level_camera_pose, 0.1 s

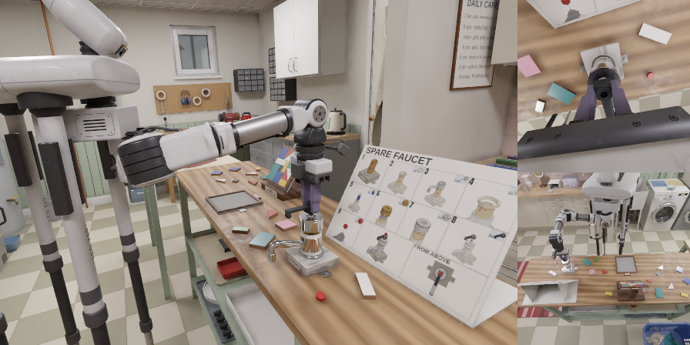R 114 279 690, 1 100 -1, 41 -1 -91, 25. Base. Camera 439, -1 26 96, 100 6 0
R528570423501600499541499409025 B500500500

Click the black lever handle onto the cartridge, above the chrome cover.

R529573423501600499541499409000
